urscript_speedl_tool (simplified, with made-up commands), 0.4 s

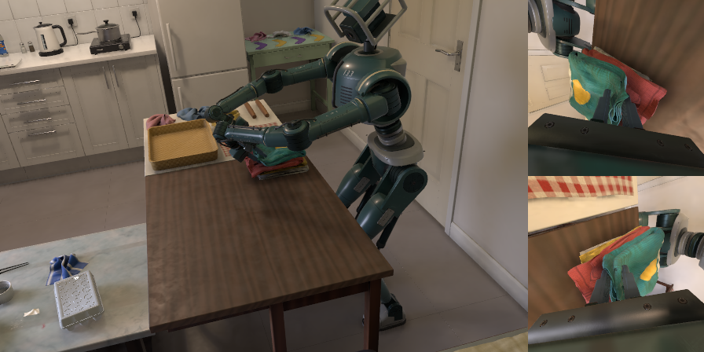R -107 786 1716, 71 71 1, 69 -69 20, 21. L -78 787 1597, 60 72 35, -70 68 -20, 20. Base. Camera 1656, -4 48 88, 100 9 0

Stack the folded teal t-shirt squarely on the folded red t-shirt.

right: speedl(in_tool([-0.001, 0.002, -0.009, 0.06, -0.01, -0.01]), a=5)
right: rq_move(203)
left: speedl(in_tool([-0.002, -0.002, -0.009, -0.06, 0.00, 0.01]), a=5)
left: rq_move(205)
set_base([0.000, 0.000, 0.000])
